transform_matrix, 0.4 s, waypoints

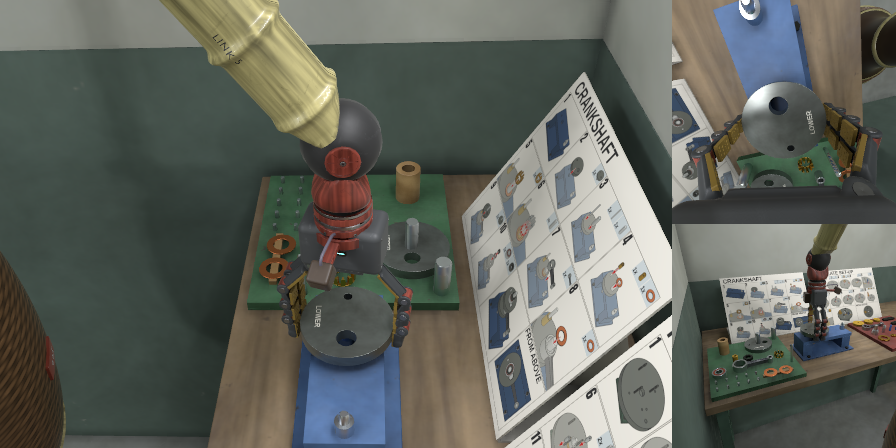R 583 -155 84, -1 -1 -100, -84 54 0, 115. Camera 417 -713 743, 21 74 -64, 95 -31 -4
matrix: -0.539 -0.842 -0.009 0.583 -0.842 0.539 -0.006 -0.155 0.010 0.005 -1.000 0.084; gripper: 0.115

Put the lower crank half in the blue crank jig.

matrix: -0.539 -0.842 -0.011 0.582 -0.842 0.539 -0.006 -0.156 0.011 0.006 -1.000 0.077; gripper: 0.104
